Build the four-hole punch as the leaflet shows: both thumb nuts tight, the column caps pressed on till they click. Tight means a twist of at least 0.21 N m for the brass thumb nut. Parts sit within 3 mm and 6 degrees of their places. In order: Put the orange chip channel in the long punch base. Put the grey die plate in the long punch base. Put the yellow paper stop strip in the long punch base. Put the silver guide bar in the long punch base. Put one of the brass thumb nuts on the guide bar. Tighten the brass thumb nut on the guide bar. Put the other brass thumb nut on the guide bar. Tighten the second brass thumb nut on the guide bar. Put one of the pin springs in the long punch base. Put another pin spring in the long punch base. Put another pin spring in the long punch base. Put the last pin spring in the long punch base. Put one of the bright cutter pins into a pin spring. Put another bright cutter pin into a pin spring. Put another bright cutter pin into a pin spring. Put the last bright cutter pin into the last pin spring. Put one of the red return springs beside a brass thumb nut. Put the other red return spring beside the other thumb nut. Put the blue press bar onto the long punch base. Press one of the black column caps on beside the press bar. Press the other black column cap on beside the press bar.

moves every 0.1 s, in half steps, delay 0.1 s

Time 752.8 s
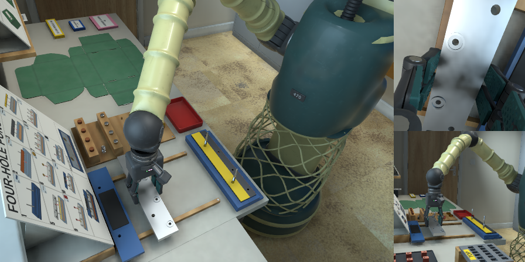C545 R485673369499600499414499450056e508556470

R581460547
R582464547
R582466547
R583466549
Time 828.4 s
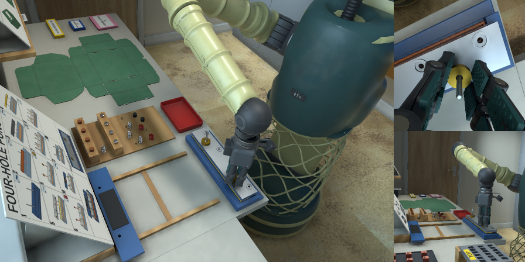C545 R546671381501600499472499404025e489577480

R502500500500606502500
R502500500500606502500e529456493
R502500500500606502500
R500500500500606502500e537452492
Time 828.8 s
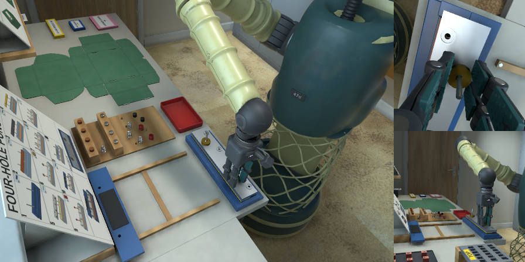C545 R546671381500600499411500454025e495567479

R500500500500608502500e541454491
R500500500500608502500
R500500500500606502500e550450486
R500500500503606503500
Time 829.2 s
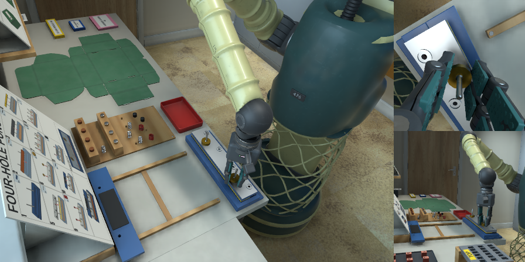C545 R546671381500600499406500534025e504556477

R500500500502606502500e560450482
R500500500501606504500e560452484
R500500500501606504500
R500500500501606504500e574452481
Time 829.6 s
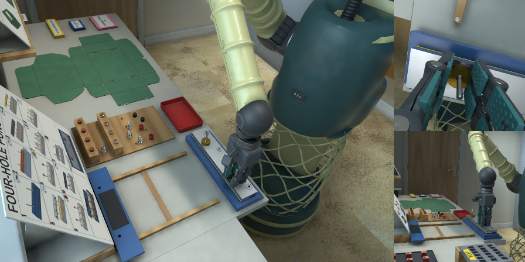C545 R546671381500600500460500592025e516546474

R498500500502606502500
R498500500502606502500
R498500500503606503500e584460475
R498500500501606504500
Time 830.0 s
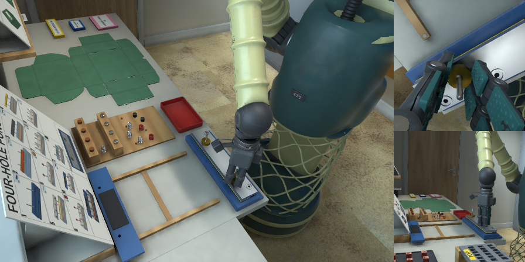C545 R546671381501600501538499592025e532536470

R498500500501608504500e586468474
R498500500501606504500
R498500500500602502500
R498500498500570502500e562488482
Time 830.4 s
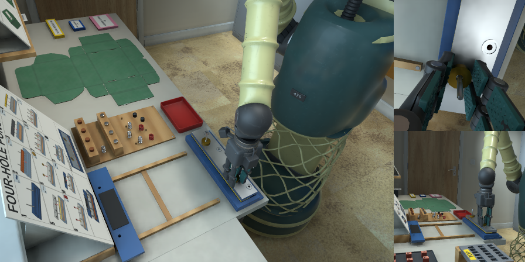C545 R546671381501600501593499536025e549529465

R498500498503528503500
hold
hold
R498500500498490500515
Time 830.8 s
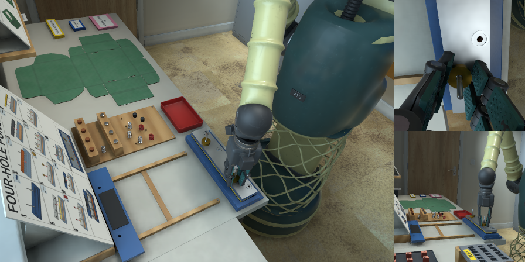C545 R546671381501600501599499514025e557528463

R498500500498478500513e504498501
R500500500500450500500
R502500500500422502500
R500500500500408500500
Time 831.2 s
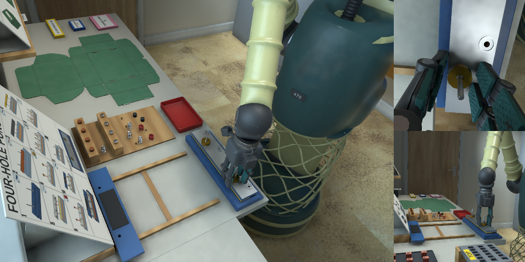C545 R546671381500600501591499541038e556528464

R500500500500400498500e423522522
R502500500500400498500
R500500500500400500500e419530523
R500500500500400500500
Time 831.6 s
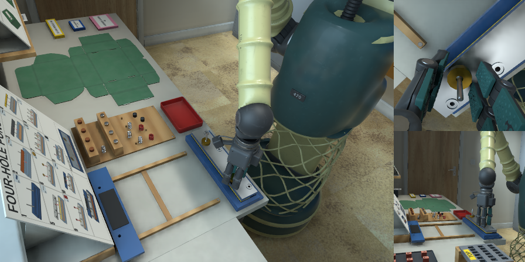C545 R546671381499600501539500592038e541532468

R500500500500400498500e422538520
R502500500502398498500
R502500500500400500500e428546518
R502500500500400500500
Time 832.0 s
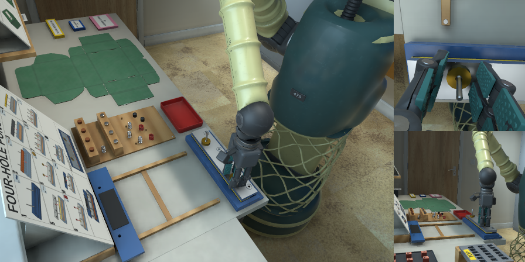C545 R546671381499600500463499593038e524540472

R500500502500398498500
R500500500500400498500e440550514
R502500500500400498500
R502502500500400498500e449550510
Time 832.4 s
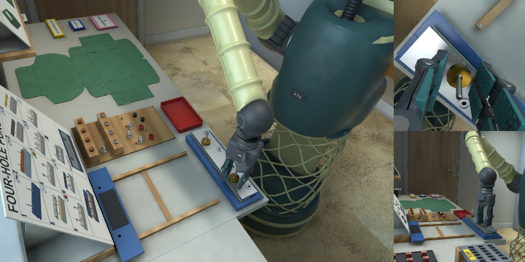C545 R546671381499600499409499542038e510550476

R502500500500400500500e453552509
R502500500500400500500
R500500500500398498500e461548507
R502500500500398498500
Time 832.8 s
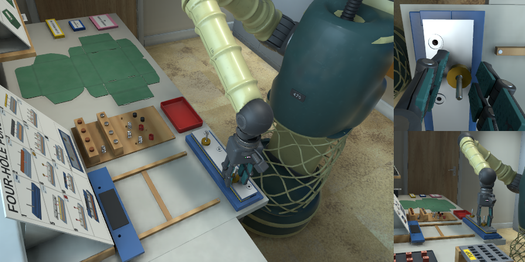C545 R546671381500600499406499467038e500561478

R500502502500398498500e466548506
R502502502500400500500
R500500500500404500500e474544502
R502498500500434500500
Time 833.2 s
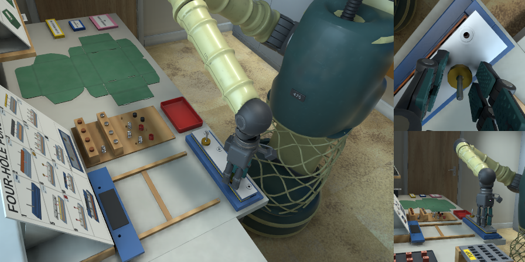C545 R546671381500600499455499411038e493571479

R500500500500474498500
hold
R502500500500500500500
R502502500500500500478
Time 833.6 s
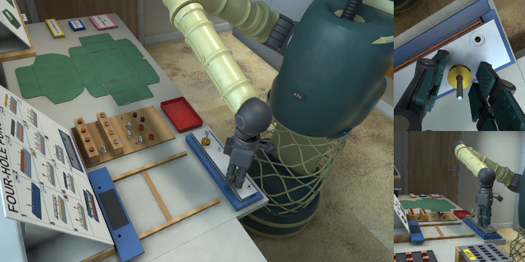C545 R546671381501600499475499403038e490575480

R500500500500506500500
R500500500500516500500
R500500500500544502500e512482497
R502500500502576502500
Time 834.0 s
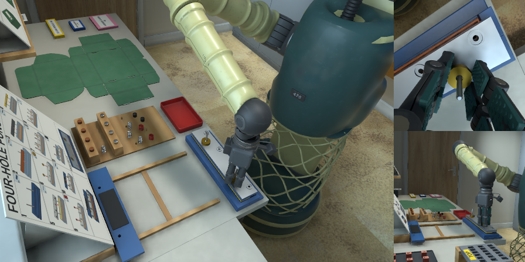C545 R546671381501600499465499406026e491574480

R502500500502592502500e525462494
R502500500500596502500
R500500500500596502500e530458495
R500500500500594502500
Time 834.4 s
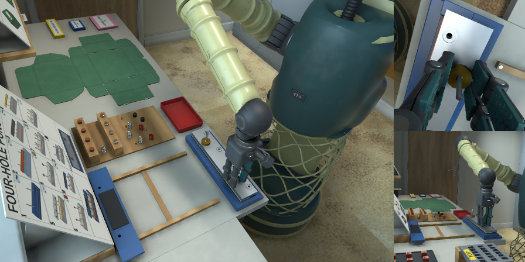C545 R546671381500600499413500450026e496566479

R500500500500594502500e537456493
R500500500500596502500
R500500500500596502500e545454490
R500500500501596504500
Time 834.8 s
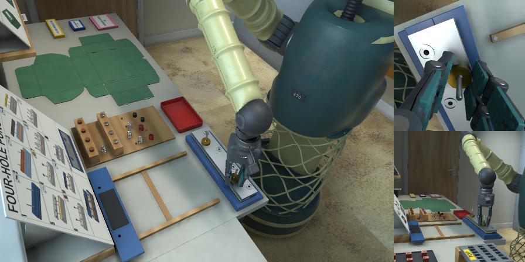C545 R546671381500600499402500520026e504557477

R500500500501594504500e552454486
R500500500500590502500
R500500500500562502500
hold
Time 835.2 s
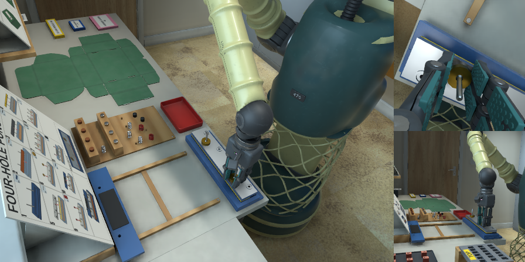C545 R546671381500600499436500577025e514547475

R500498500502504502500
hold
hold
hold
hold
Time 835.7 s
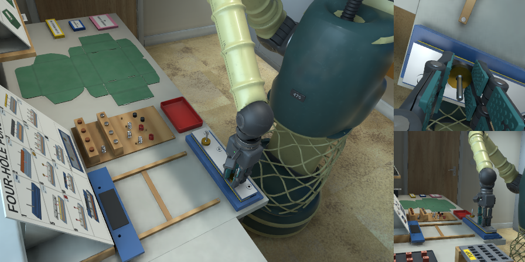C545 R546671381499600500440500580025e517546474

hold
R498498500
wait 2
R498498500500516502500e506494499
R498498500500530502500
R498498500500522502500
hold
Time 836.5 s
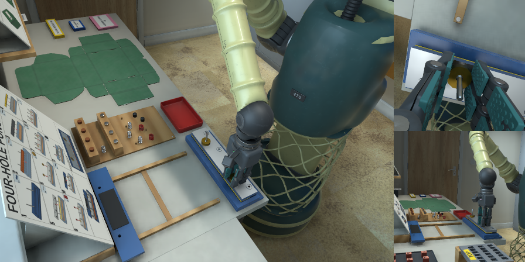C545 R546671381499600500450500587025e518545474

hold
R498498500500502502514
hold
hold
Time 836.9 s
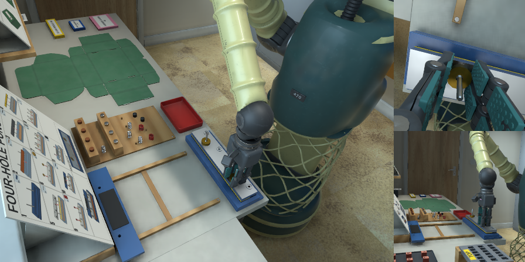C545 R546671381499600500452500587030e518544474

hold
R502498500
R502486500
R500468500
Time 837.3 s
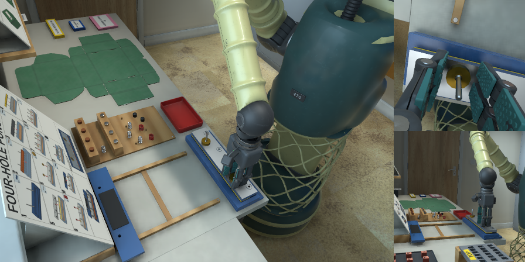C545 R546671381499600500452499588040e519544474

R495438503
R487414507500498498500e491476551
R465412518500492498500e476484565
R439428530502490500500e467494571
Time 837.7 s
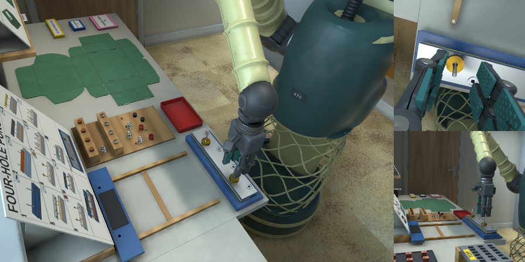C545 R544656382499600499451500587040e519539481

R421464539502486500500e454508568
R409496543500484500500e447522563
R404518547500484500500e446530560
R402524547500482500500e447532557
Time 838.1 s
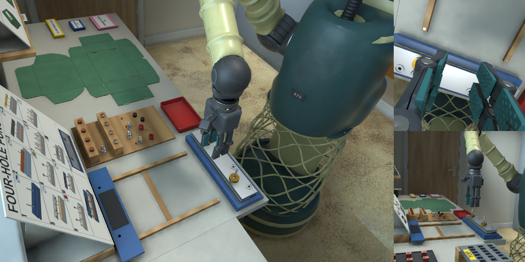C545 R526650391499600499442500581040e509541496

R404522547500482500500e451532556
R404524547500484500500e453534556
R406524546500484500500e457536555
R404522547500484502500e459538554
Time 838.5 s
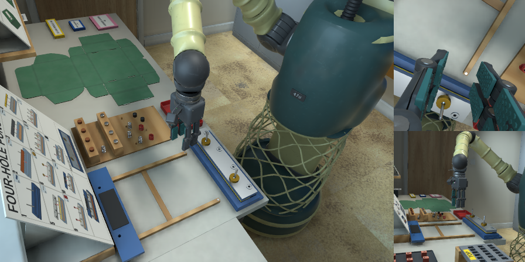C545 R504655402500600499431501573040e498548509

R405522544500484502500e463538552
R407524544500484502500e466538549
R407528544500484500500e468540546
R415530540500484500500e472538541
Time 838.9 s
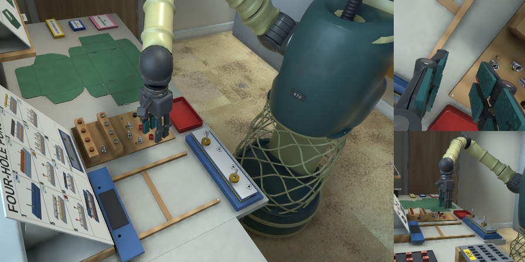C545 R484661412500600499423500564040e489557521

R433538532500488502500e478534528
R456542522500492502500
R479524509
hold
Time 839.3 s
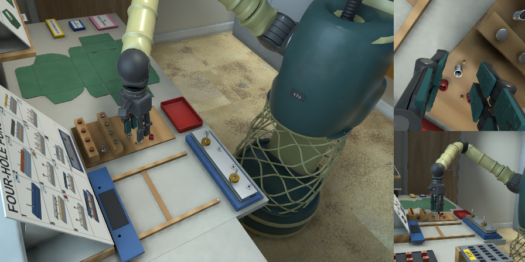C545 R470669418500600499418501557040e484565528

R502500500
hold
hold
hold
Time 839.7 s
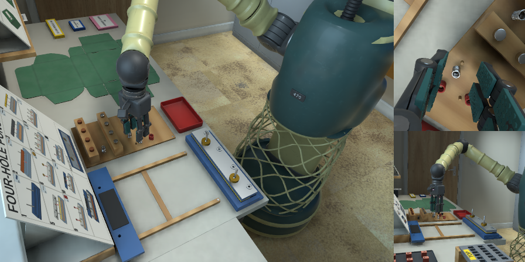C545 R470669418499600499418500557040e484565528

hold
hold
R502500500
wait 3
R500522498500500500484
R502542498
R502544498
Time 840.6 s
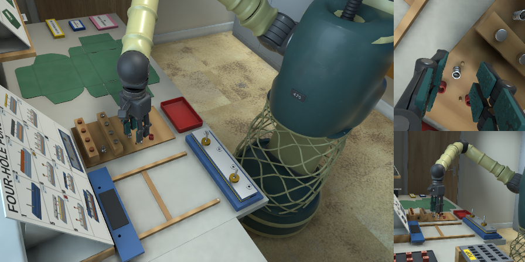C545 R470671418499600499418500557035e483566527

R500530500e490516492
R502516500
hold
R500500500
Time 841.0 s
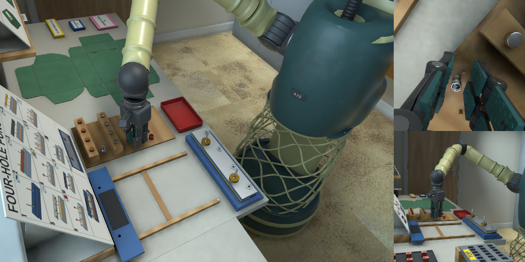C545 R471678418500600499418500557024e482568525

hold
hold
hold
R502498500500498500476
